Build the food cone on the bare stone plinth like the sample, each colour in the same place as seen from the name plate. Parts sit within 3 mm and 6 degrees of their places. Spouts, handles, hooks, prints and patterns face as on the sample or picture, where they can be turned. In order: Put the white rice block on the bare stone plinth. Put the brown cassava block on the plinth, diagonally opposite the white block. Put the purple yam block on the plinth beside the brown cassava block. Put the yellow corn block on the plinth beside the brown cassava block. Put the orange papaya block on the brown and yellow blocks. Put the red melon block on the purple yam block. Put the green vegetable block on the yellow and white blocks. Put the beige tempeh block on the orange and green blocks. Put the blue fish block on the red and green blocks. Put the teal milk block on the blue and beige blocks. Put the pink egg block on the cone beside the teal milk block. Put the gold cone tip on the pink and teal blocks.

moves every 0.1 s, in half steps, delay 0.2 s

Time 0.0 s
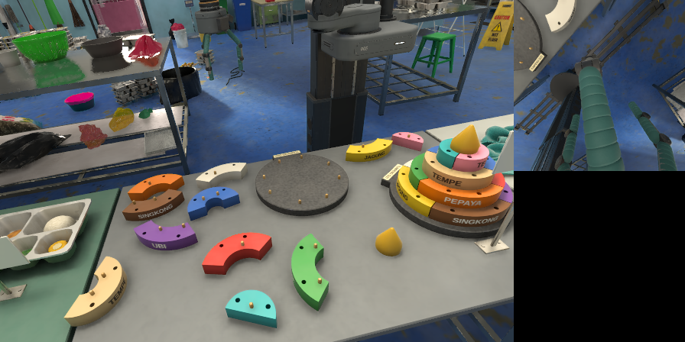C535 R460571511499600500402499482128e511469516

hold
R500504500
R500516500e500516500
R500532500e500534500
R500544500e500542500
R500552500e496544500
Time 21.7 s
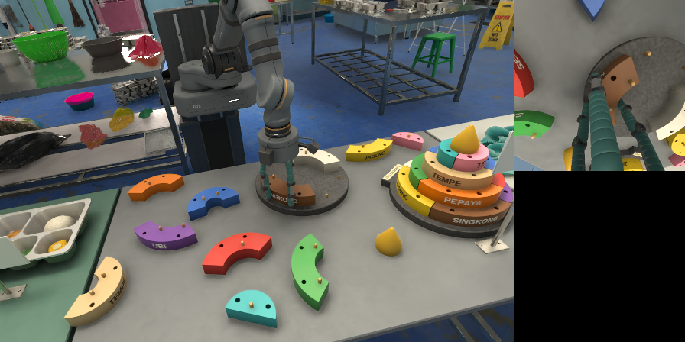C535 R504631409501600500455500589070e491507435

R500500500
hold
hold
hold
R500490500
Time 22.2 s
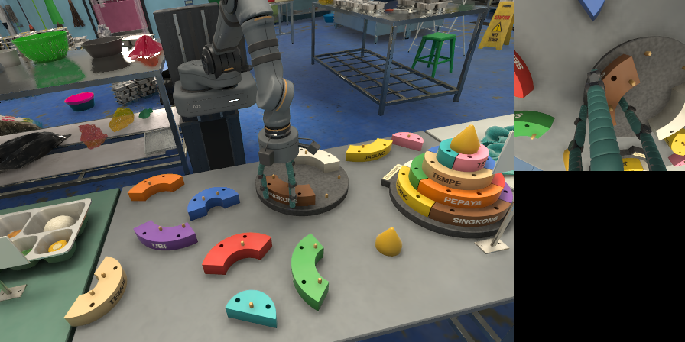C535 R504632409502600500455500589082e491507435

R500476500
R500456500500498500500
R497440499500496500508
R485436495500492500500
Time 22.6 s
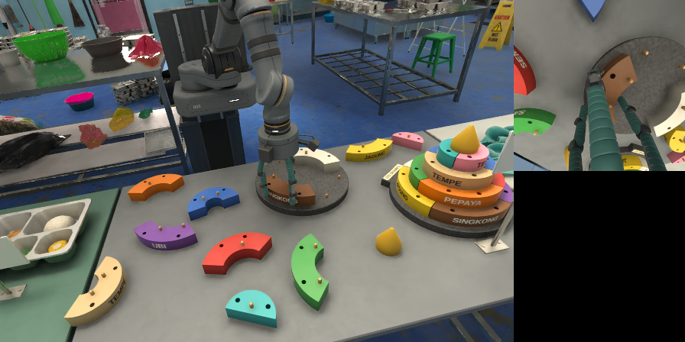C535 R504628409502600500454501589082e490505436

R472442490500490500500
R449462482500490500500
R428484473501490502500
R411498468501488502500
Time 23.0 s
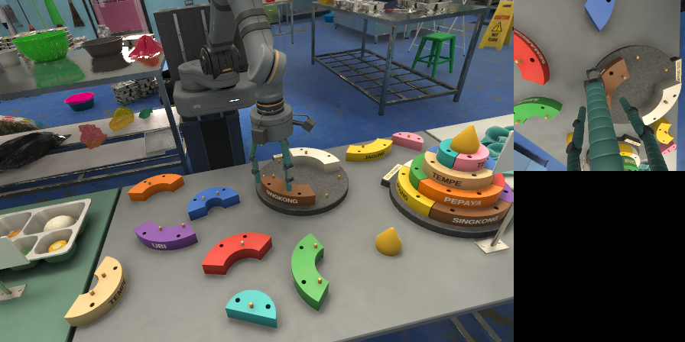C535 R500615407502600499449502586090e484497443

R403506464500488500500
R401510465500488500500
R403510464501488502500
R402510463501490502500
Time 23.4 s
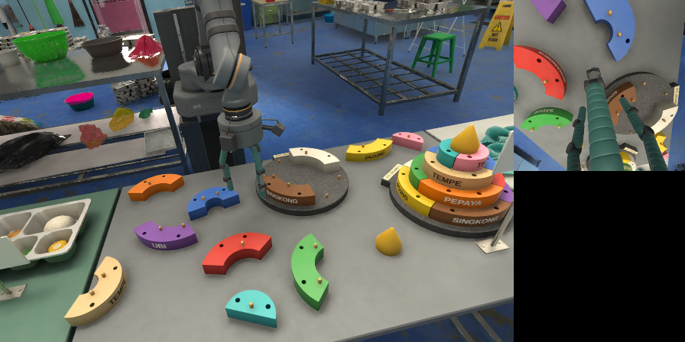C535 R480615400501600500442501581090e472496438

R401510465500490500500
R401510465500488500500
R401510465498488501500
R402510463498488501500
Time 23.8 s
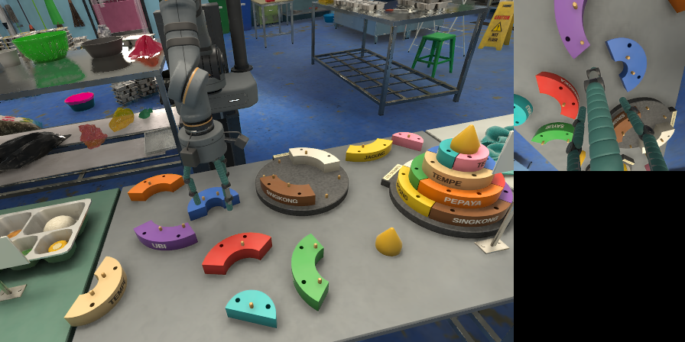C535 R458617393501600500435500576090e458498431

R403510464499488503500
R406512465501490502500
R411514468500490500500
R427520474498492501500
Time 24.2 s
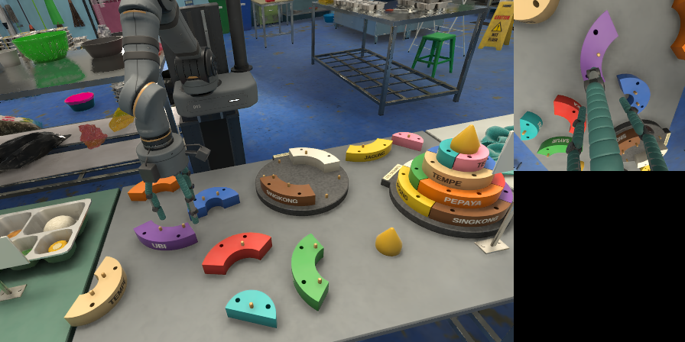C535 R437619385500600501428500569090e443502425

R449524482498494501500
R472522490
R487518495
R497512497
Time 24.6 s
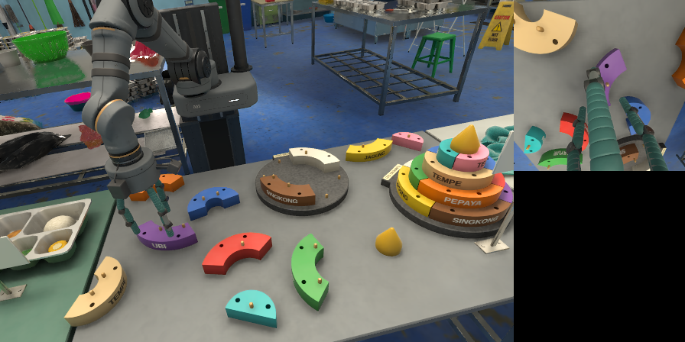C535 R422623380501600501424500565090e432507420

hold
hold
hold
hold
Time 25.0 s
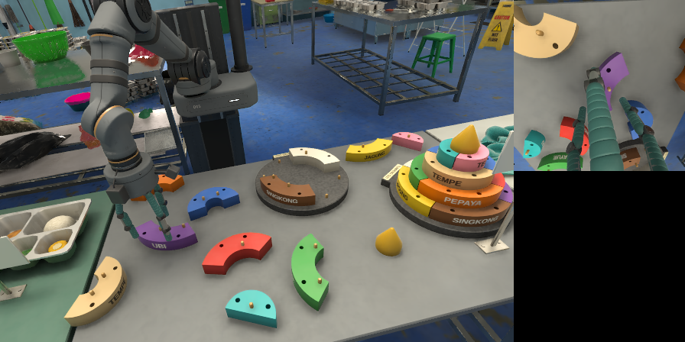C535 R422626379500600500424500565091e430509418

R498520501500498500500
R499540503
R498548501
R500544500498500501460
R500532500498500501460
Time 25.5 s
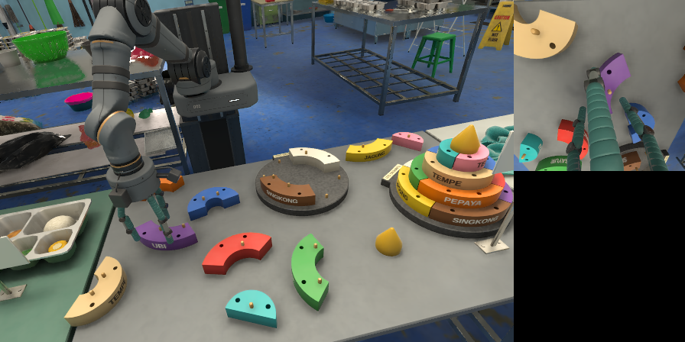C535 R421630380500600500424500564090e430512416

R500518500500500500460
R499508498500500500460
R500504500500500500460
R501502502498498501460
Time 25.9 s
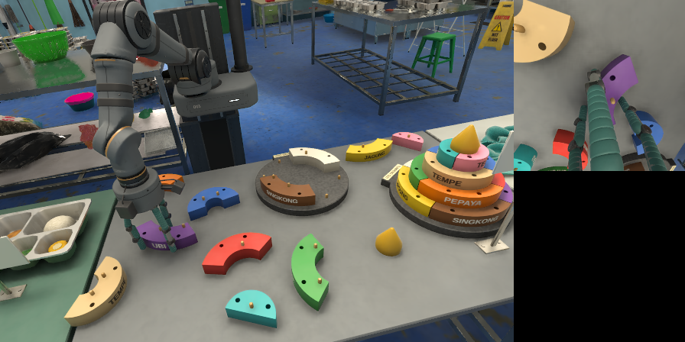C535 R421637380500600500424500565080e429516413

R501502502500498500490
R500502500500500500490
R500502500500502500490
hold
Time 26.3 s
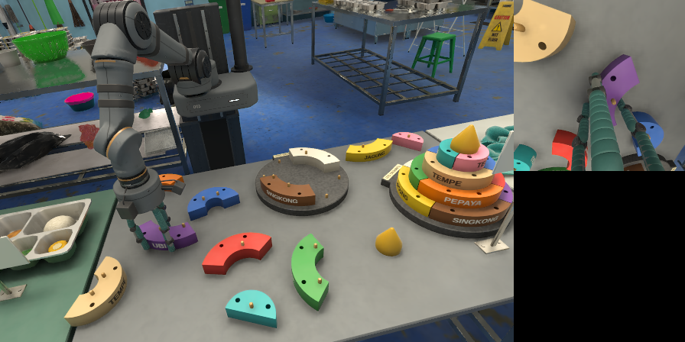C535 R421638380500600500423500564068e429517413

hold
hold
R503492501500498500500
R508480503500496500500
R525466507500492500500
